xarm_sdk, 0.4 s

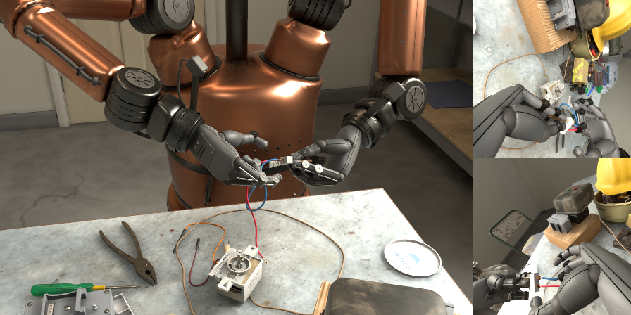R 514 -45 155, -16 93 -33, 96 8 -26, 36, tips 13 6 96, 13 73 98, 5 36 63, -8 34 55. L 509 -6 146, 8 -98 16, -59 8 80, 0, tips 13 -34 104, 20 -43 106, 5 -42 105, -8 -36 47. Camera 1094 -199 519, -85 15 -51, 18 98 0
right.set_servo_cartesian([514.3, -45.3, 155.4, -142.0, -65.0, 59.3])
right.set_gripper_position(381)
right.move_thumb(13.3, 6.0, 96.1)
right.move_index(12.8, 73.2, 97.6)
right.move_middle(5.5, 36.3, 62.5)
right.move_ring(-8.2, 33.6, 55.2)
left.set_servo_cartesian([508.9, -6.3, 145.9, 78.5, -34.8, 11.5])
left.set_gripper_position(0)
left.move_thumb(12.8, -34.3, 104.3)
left.move_index(20.3, -42.6, 105.7)
left.move_middle(4.7, -42.4, 105.0)
left.move_ring(-8.3, -35.8, 46.8)

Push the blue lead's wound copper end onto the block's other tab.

right.set_servo_cartesian([514.5, -42.8, 154.6, -142.0, -65.0, 59.3])
right.set_gripper_position(127)
right.move_thumb(14.3, 23.8, 90.9)
right.move_index(14.0, 54.5, 91.7)
right.move_middle(5.5, 36.2, 62.5)
right.move_ring(-8.3, 33.6, 54.6)
left.set_servo_cartesian([509.1, -6.5, 145.9, 78.5, -34.9, 11.4])
left.move_thumb(12.8, -41.3, 102.3)
left.move_index(19.5, -39.7, 104.7)
left.move_middle(4.7, -39.4, 103.0)
left.move_ring(-8.3, -35.8, 47.8)
